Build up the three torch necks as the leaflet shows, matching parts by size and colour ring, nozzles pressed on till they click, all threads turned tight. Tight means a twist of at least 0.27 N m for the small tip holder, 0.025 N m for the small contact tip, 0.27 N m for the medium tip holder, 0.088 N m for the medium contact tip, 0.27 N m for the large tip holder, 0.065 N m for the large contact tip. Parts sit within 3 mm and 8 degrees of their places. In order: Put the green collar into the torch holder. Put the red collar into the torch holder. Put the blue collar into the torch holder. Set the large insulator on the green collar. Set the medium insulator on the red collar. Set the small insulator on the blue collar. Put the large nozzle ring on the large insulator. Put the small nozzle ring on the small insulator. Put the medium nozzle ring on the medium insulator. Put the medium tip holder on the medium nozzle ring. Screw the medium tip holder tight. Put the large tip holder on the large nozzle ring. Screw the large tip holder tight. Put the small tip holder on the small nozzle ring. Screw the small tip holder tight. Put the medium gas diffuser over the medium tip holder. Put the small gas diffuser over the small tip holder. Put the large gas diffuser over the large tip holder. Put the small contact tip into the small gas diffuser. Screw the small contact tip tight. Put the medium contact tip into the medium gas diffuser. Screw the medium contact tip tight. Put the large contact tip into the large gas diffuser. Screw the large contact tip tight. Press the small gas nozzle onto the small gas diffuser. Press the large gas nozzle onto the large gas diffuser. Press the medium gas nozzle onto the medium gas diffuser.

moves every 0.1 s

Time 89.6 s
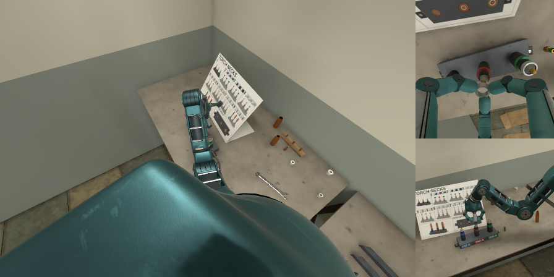C558 R492647361500600499475499403017t500479636i513508636m487507636e498629293

R500518498
R500519498t500503499i497498498m503498498
R500514499t500501500i499499500m501499500
R500509500t500499500i501500500m499500500
R500504500t500499500i501501500m499501500
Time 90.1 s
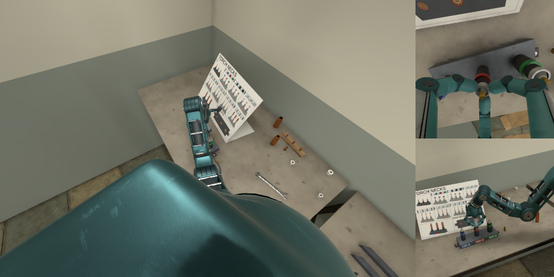C558 R492655361500600499475499403019t500478636i514508637m486508637e499632290

Rt500498499i502501499m498501499
Rt500497500i502501500m498501500
Rt500495500i506503500m494503500
Rt500497500i506504500m494503500
Rt500500501
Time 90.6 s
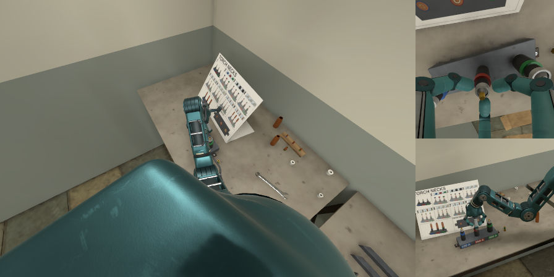C558 R492655361500600499475499403031t500473636i519511636m481511636e499632289

R500499500t500502500
R500492500
R500485500
R500483500
R500485500
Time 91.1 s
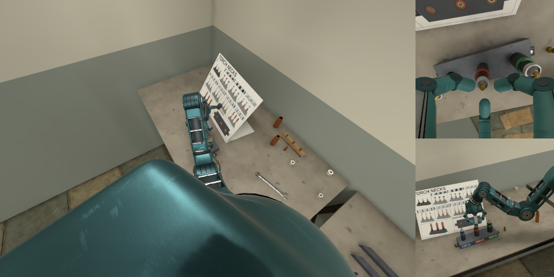C558 R492649361500600499475499403032t500475636i521512636m479512636e498630291

R500491500
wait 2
Rt500500501i500500501m499500501
Rt500493507i506504507m494504507
Rt500480514i522513516m478513516
Rt500455516i535520516m465520516
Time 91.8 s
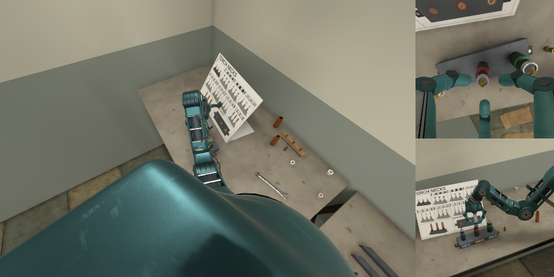C558 R492648361500600499475499403061t500462647i534520648m466520648e498629293

Rt500454510i540523509m459523509
Rt500463502i532519501m467519501
Rt500481498m481511498
hold
hold
